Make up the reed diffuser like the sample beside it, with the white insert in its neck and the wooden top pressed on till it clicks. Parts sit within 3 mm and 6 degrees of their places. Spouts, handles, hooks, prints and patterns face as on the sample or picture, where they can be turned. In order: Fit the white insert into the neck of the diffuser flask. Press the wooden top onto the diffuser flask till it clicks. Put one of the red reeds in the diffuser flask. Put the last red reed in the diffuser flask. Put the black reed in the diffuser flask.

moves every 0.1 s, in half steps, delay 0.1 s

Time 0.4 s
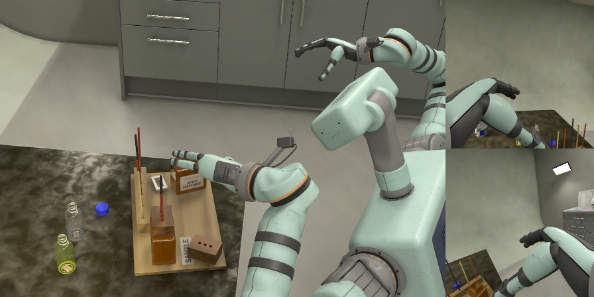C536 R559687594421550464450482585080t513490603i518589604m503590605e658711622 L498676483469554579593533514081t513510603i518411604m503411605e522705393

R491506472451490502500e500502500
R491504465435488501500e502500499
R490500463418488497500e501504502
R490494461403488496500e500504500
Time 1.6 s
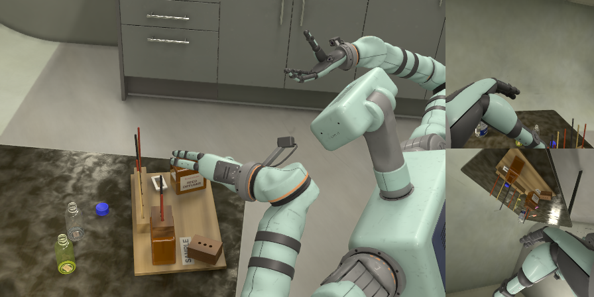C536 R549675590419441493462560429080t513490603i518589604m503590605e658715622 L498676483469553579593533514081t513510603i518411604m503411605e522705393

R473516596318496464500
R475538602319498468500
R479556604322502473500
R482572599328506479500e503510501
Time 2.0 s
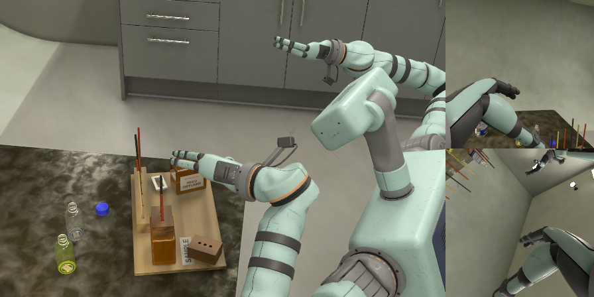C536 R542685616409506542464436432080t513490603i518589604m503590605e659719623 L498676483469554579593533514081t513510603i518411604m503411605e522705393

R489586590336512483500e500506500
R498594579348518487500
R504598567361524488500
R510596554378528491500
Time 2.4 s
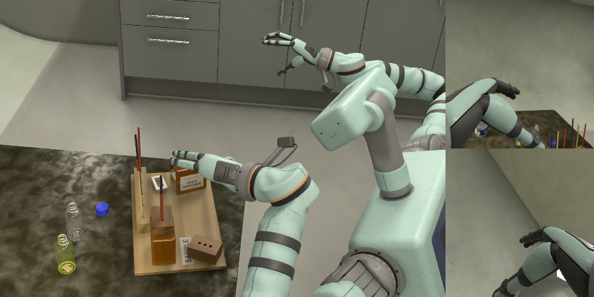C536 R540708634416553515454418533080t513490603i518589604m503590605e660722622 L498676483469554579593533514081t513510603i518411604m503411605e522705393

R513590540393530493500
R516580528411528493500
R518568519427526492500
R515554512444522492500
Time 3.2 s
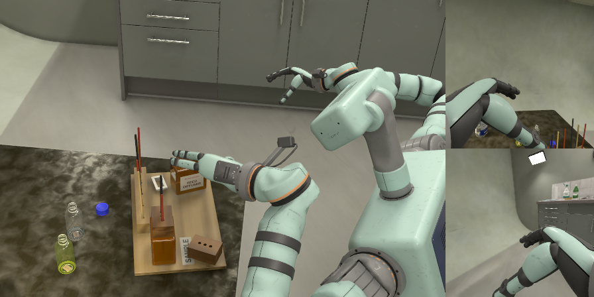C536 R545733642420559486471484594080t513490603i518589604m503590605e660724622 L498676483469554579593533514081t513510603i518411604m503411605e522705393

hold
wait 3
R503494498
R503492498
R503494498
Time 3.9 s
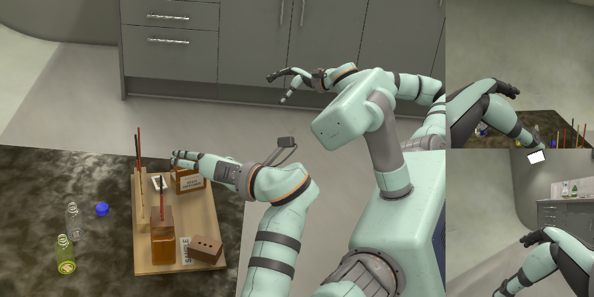C536 R545733641420559486472484594080t513490603i518589604m503590605e660724622 L498676483469554579593533514081t513510603i518411604m503411605e522705393

hold
hold
hold
R503490498 L503492498
R503476498e498490501 L507480496501500502500e510482493
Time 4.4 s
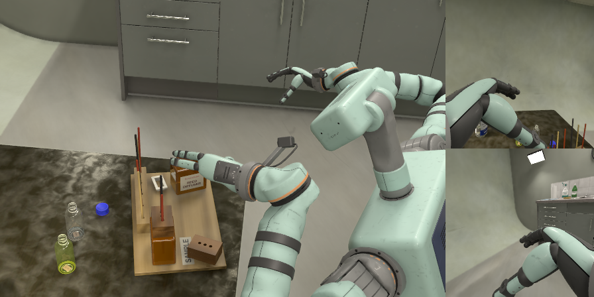C536 R545732641420559486472484594080t513490603i518589604m503590605e660724622 L498676483469554579593533514081t513510603i518411604m503411605e522705393

R505464497501500502500e498478501 L508466494e518466488
R507452496e500460500 L508456494e524450486
R505450497e498452501 L507452496e529442485
R502444499e497448502 L503446498501500502500e532436486
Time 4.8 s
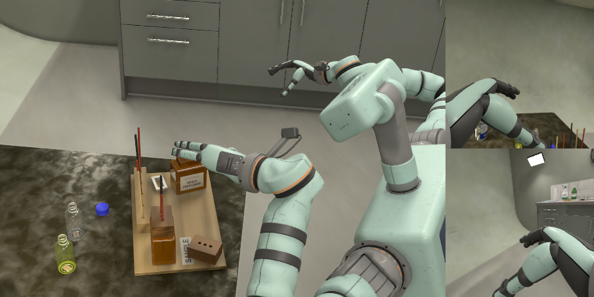C536 R546726641420558487472483594080t513490603i518589604m503590605e661720622 L499669482469553579593534514081t513510603i518411604m503411605e526698391

R502452499500500500500e498450501 L501452497e525442488
R502454499e500446500 L501456497e525442488
R502458499e502444499 L501460497e524444489
R503460498e499448498 L502460499e524442489
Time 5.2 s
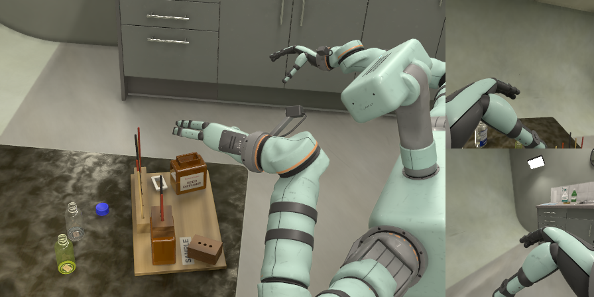C536 R546713641420558487472483594080t513490603i518589604m503590605e661706621 L500657482468552579593534514081t513510603i518411604m503411605e533681387

R502456499e499448498 L502456499e528436488
R502456499e499450498 L501458497e528436488
R502456499e499454498 L501456497e529432490
R502454499e496458498 L501454497e532426490
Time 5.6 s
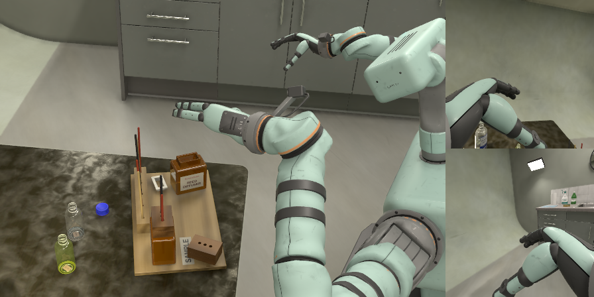C536 R546705641420558486472483594080t513490603i518589604m503590605e661698621 L500650482468552579593534514081t513510603i518411604m503411605e538671385

R502456499e496462498 L502456499e532426490
R502456499e496466498 L500458500499500498500e536422493
R500460500e493474497 L499460498e534424494
R500460500e493478497 L499460498e537422494
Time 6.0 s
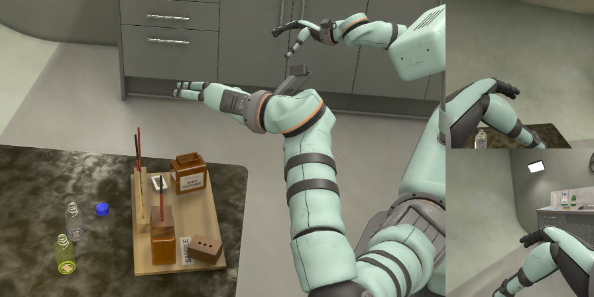C536 R546696641420558486472483594080t513490603i518589604m503590605e661689620 L499640482469553579593534514081t513510603i518411604m503411605e545655383

R500458500e492478496 L499458498e544414497
R502464499499500498500e492482496 L499464498e543414500
R502474499e491488494 L499474498e536424500
R499486498e492500496 L499486498499500498500e524448503
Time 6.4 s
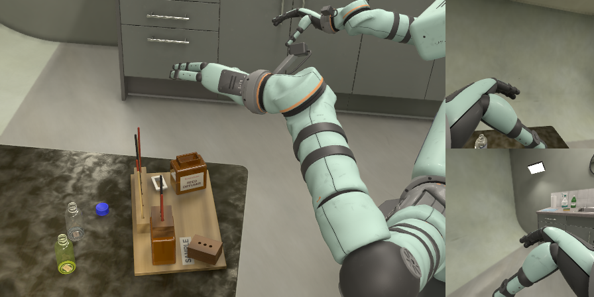C536 R546688641420559486472483594080t513490603i518589604m503590605e660684620 L499632483469553579593534514081t513510603i518411604m503411605e554637382

R499496498e493508497 L499496498e512476504
Re497506499
hold
hold
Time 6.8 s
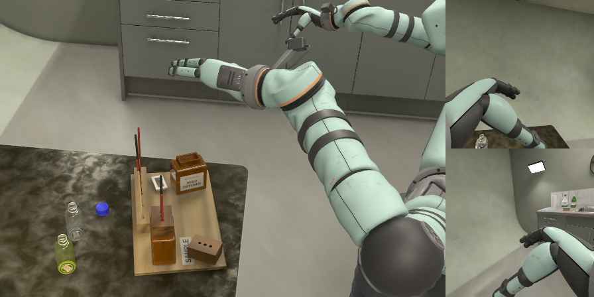C536 R545687641420559486471484594080t513490603i518589604m503590605e659684619 L498631483469554578593533514081t513510603i518411604m503411605e557630383

hold
B500500502
B500500512
B501500528
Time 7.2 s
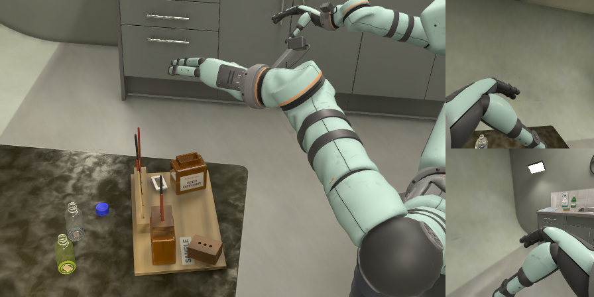C536 R544687641420559486471484594080t513490603i518589604m503590605e657684619 L498631482469554578593533515081t513510603i518411604m503411605e559630382

B501500544
B502500555
B502500564
B502500568
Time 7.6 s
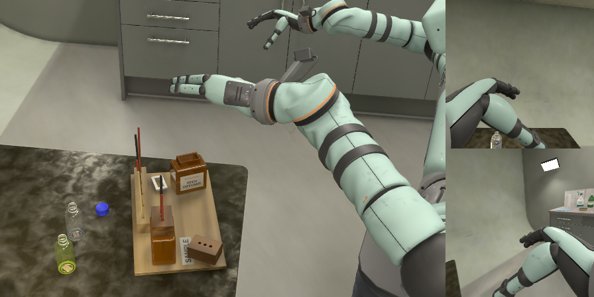C536 R523687628423559474458484589080t513490603i518589604m503590605e634684622 L500631464458554573590533528081t513510603i518411604m503411605e576630372

B502499568
B502499563
B502500554
B501500542
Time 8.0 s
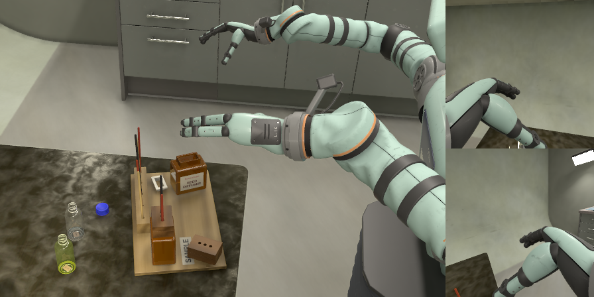C536 R496687604430559460441484579080t513490603i518589604m503590605e608684622 L506631439444554563583533545081t513510603i518411604m503411605e598630365

B501500528
hold
hold
hold
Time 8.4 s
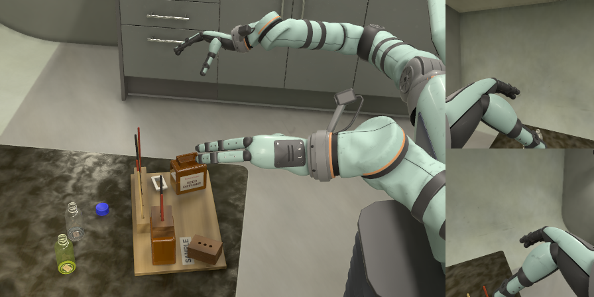C536 R488687595433559455436484575080t513490603i518589604m503590605e601684621 L509631431440554559580533551081t513510603i518411604m503411605e604630364

hold
hold
hold
hold
Ri499500500m500494500
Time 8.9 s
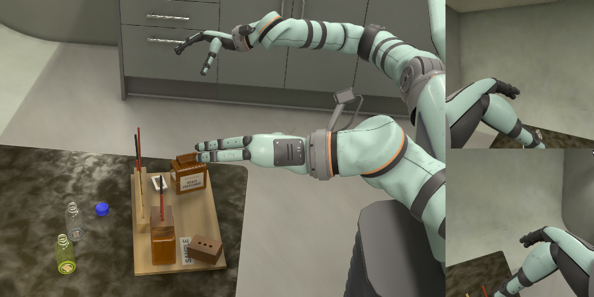C536 R488687595433559455436484575080t513490603i518589604m503590605e601684621 L509631431440554559580533551081t513510603i518411604m503411605e604630364

Ri498500500m500472495
Ri496500500m501453477
Ri496500500m502457464
Rm503477467
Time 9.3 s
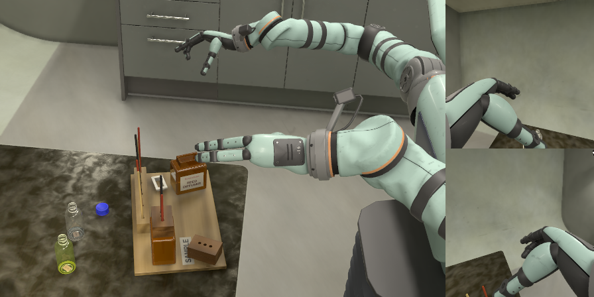C536 R488687595433559455436484575067t513490603i515589604m502550592e601684621 L509631431440554559580533551081t513510603i518411604m503411605e604630364

hold
Rm500498493
Rm500499495
R502498499t500502501i500497501
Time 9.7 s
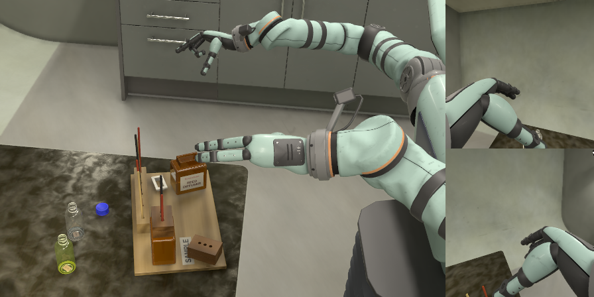C536 R488687595433559455436484575060t513489603i513588604m505536565e601684621 L509631431440554559580533551081t513510603i518411604m503411605e604630364

R496504493t500504501i500496501
R490512485501500497500t500517503i500483503m500500498
R482522476504502492500t500502501i500499500m500501500
R473534467507504488500t500511502i500492501m500500499
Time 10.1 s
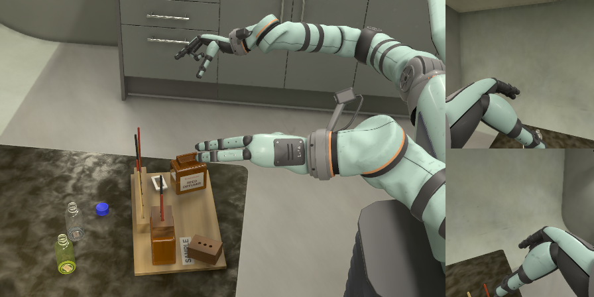C536 R485691593434561456436485575043t513500606i513574608m505536562e597687619 L509631431440554559580533551081t513510603i518411604m503411605e604630364

R468544464511506480500t500494499i500511498m500500501
R467550462513508472500
R469552465515508468500
R473554467518508469500
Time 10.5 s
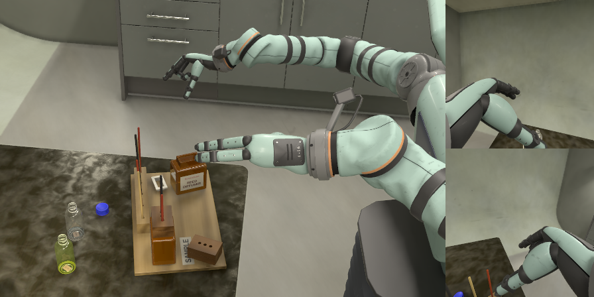C536 R478703585445576466437490577052t513495605i513582606m505536563e583690613 L509631431440554559580533551081t513510603i518411604m503411605e604630364

R475558471518510469500
R476560472516510467500
R479562476515508468500
R481564479515508468500
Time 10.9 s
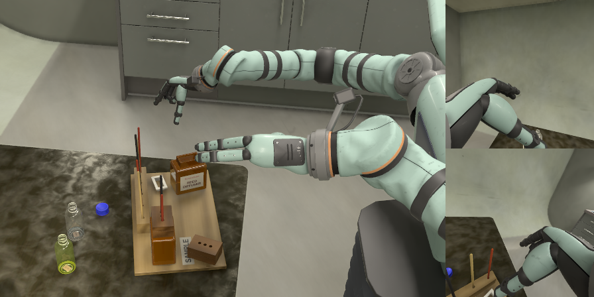C536 R474715580461590478440494580053t513494605i513583606m505536563e572693606 L509631431440554559580533551081t513510603i518411604m503411605e604630364

R485566481516510467500
R486568483518510469500
R488572486516508470500
R490576490514508471500
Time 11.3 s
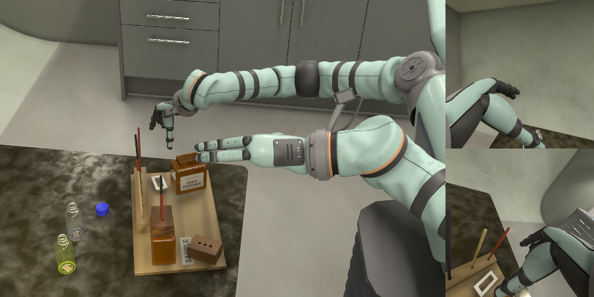C536 R470734576486599493446499584053t513494604i513583606m505536563e558697591 L509631431440554559580533551081t513510603i518411604m503411605e604630364

R494578492511506478500
R497576495508504487500
R499566498504502495500
R502552499e495508482
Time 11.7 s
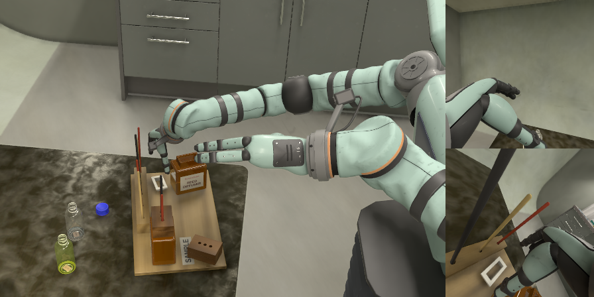C536 R469751575499600499449500586053t513494604i513583606m505536563e553701581 L509631431440554559580533551081t513510603i518411604m503411605e604630364

R503534501
R501520502
R503508501
hold
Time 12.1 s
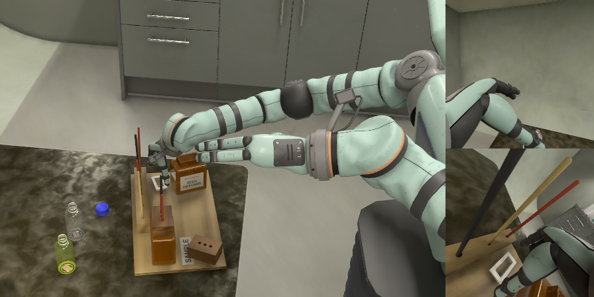C536 R469757575498600499448500586053t513494604i513583606m505536563e553702579 L509631431440554559580533551081t513510603i518411604m503411605e604630364

hold
R502510503t500503500i500499500
R502524503t500505500i500497500
R502528503i500498500
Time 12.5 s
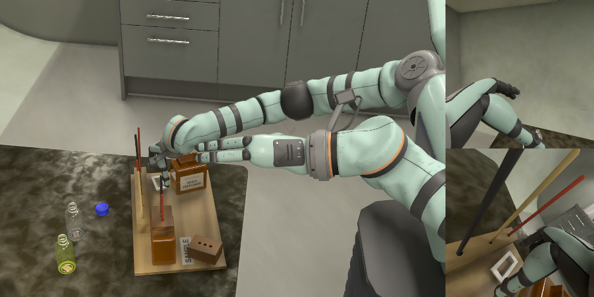C536 R469759576498600499449500586049t513497605i513580607m505536563e553703578 L509631431440554559580533551081t513510603i518411604m503411605e604630364

R503526501t500504500i500501499
R503518501t500504500i500503498
R503510501t500504500
Rt500504500i500508498
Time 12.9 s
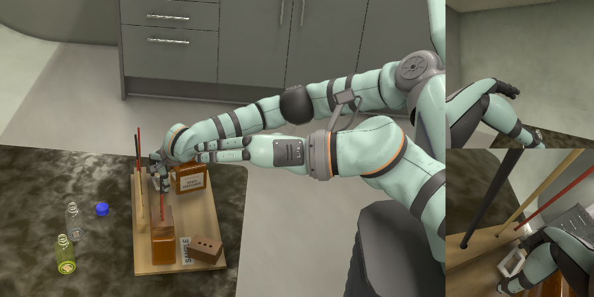C536 R469764576498600499449500586043t513501605i513577607m505536563e553704577 L509631431440554559580533551081t513510603i518411604m503411605e604630364

R503498501t500504500
Rt500504500
Rt500504500
Rt500503500
Rt500503500
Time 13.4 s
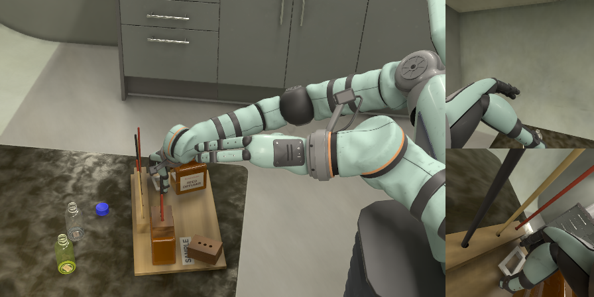C536 R469765576498600499448500586041t513506605i513583606m505536563e553704577 L509631431440554559580533551081t513510603i518411604m503411605e604630364

Rt500503500
hold
hold
Rt500502500
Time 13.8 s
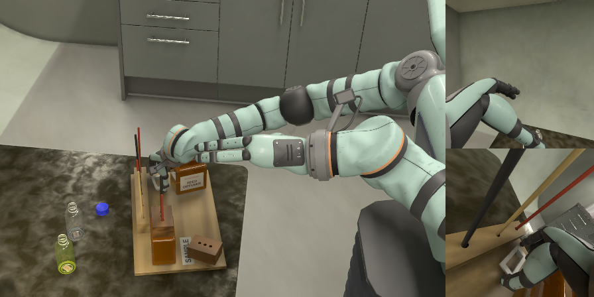C536 R469765576498600499448500586038t513509605i513584606m505536563e553704577 L509631431440554559580533551081t513510603i518411604m503411605e604630364

hold
hold
Rt500501500
Rt500502500
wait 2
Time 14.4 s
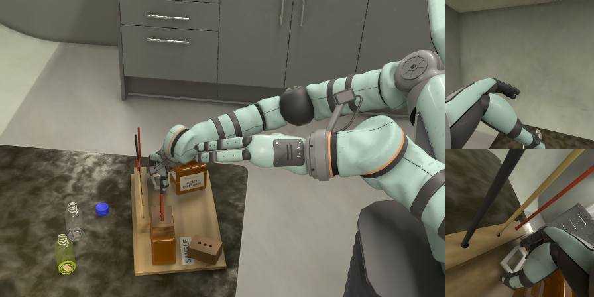C536 R469765576498600499448500586036t513511605i513584606m505536563e553704577 L509631431440554559580533551081t513510603i518411604m503411605e604630364

Rt500502500
hold
hold
hold
Rt500501500
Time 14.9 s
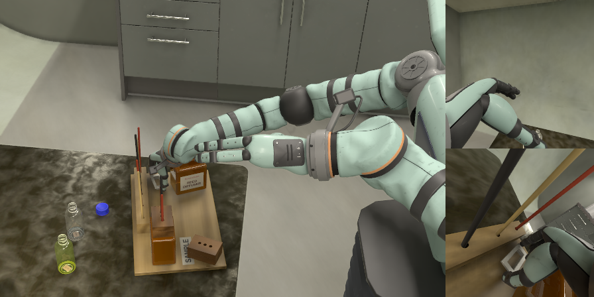C536 R469765576498600499448500586033t513514605i513584606m505536563e553704577 L509631431440554559580533551081t513510603i518411604m503411605e604630364

hold
Rt500499500i500498501m500500499
Rt500498500i499500500m500500499
Rt500501500i500497500m500501500
Rm500500501
Ri500498499
Ri500497499
Rt500501500i500496500
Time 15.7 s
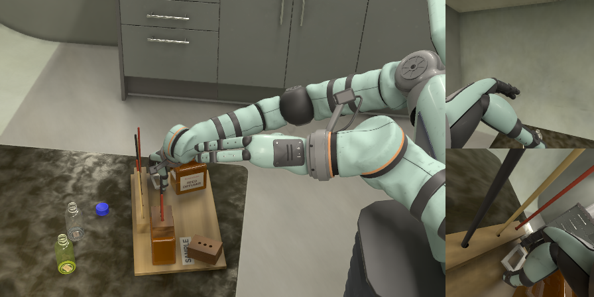C536 R469765576498600499448500586031t513514605i513580606m505537563e553704577 L509631431440554559580533551081t513510603i518411604m503411605e604630364

R503494501t500498500i500498500
R503488501t500501500i500496501m500500498
R503482501i500497501
R503480501t500503499m500500497
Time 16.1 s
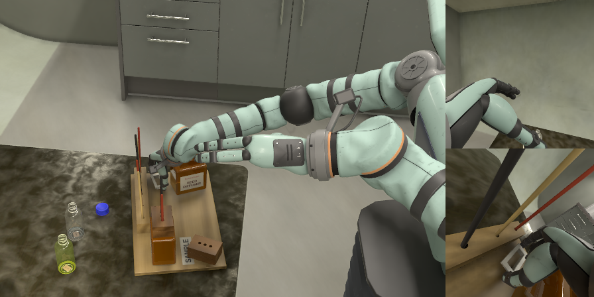C536 R469763576498600499449500586031t513513605i513577606m505537562e553704577 L509631431440554559580533551081t513510603i518411604m503411605e604630364

R501476502i500498500
R501476502m500500498
R503480501m500500498
R503486501
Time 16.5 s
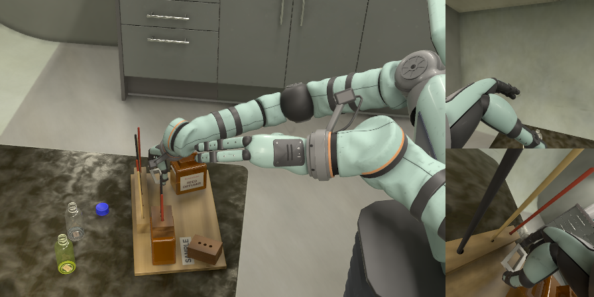C536 R469759576498600499448500586030t513514604i513577606m505537560e553703578 L509631431440554559580533551081t513510603i518411604m503411605e604630364

hold
hold
hold
R502484499
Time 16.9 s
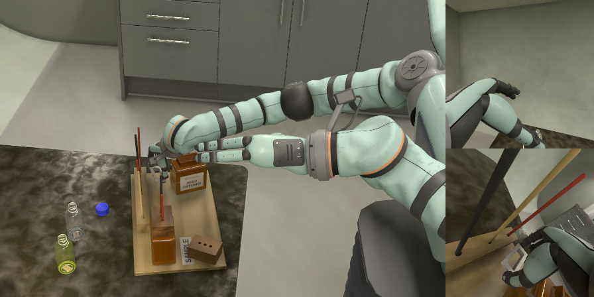C536 R469758576498600499449500586030t513514604i513577606m505537558e553702579 L509631431440554559580533551081t513510603i518411604m503411605e604630364

R503470498
R505452497
R507436493
R513430487500492500500e501480523
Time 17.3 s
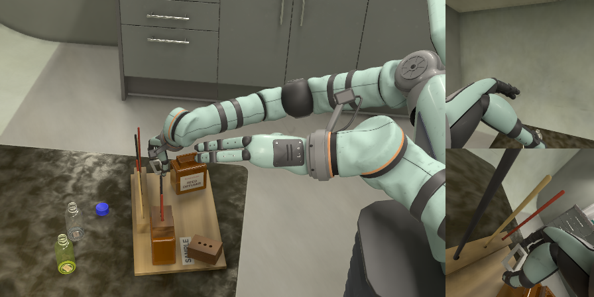C536 R469749575498600499448500586030t513514604i513577606m505537558e553700581 L509631431440554559580533551081t513510603i518411604m503411605e604630364

R518434480499480498500
R518450483499470498500
R514468488500464500500
R512478492500462500500
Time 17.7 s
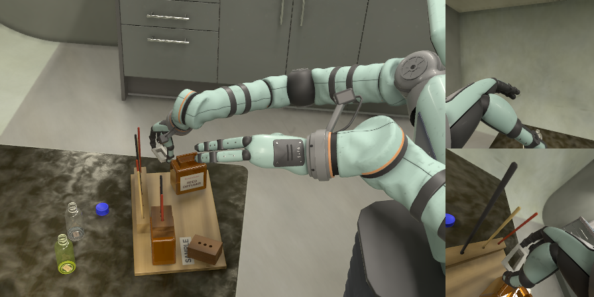C536 R473738571498600499432500573030t513514604i513577606m505537558e557697589 L509631431440554560580533551081t513510603i518411604m503411605e604630364

R512482492499462498500
R514482493499462498500
R514484493499462498500
R515484494500462500500
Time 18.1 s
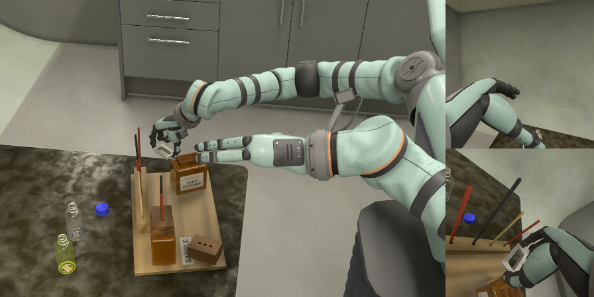C536 R475735570500600499416500554030t513514604i513577606m505537558e560696594 L509631431440554559580533551081t513510603i518411604m503411605e604630364

R518486495498462501500
R519488497497462499500
R519490499499462498500
R522492500499462498500
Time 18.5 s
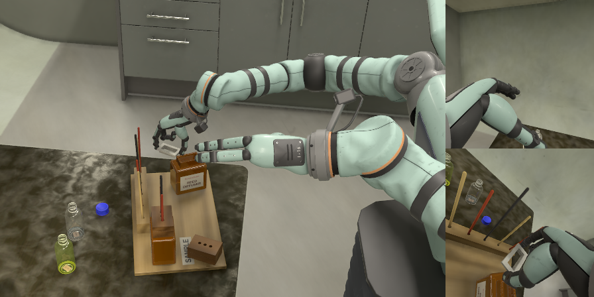C536 R479733568500600498403501523030t513514604i513577606m505537558e566694601 L509631431440554559580533551081t513510603i518411604m503411605e604630364

R521494503499462498500
R522498507500462500500
R521500510498462501500
R518502509497462499500
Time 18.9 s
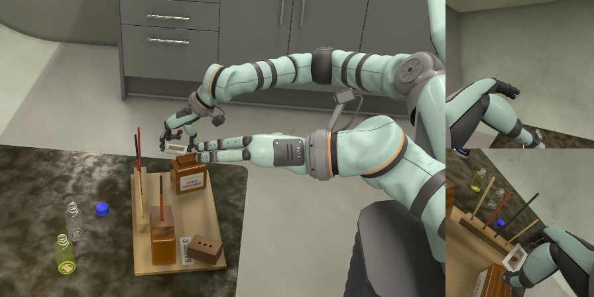C536 R483733570501600498400501494030t513514604i513577606m505537558e572693606 L509631431440554559580533551081t513510603i518411604m503411605e604630364

R518502512499462498500
R516504513500462500500
R515506514500462500500
R513508513500464500500
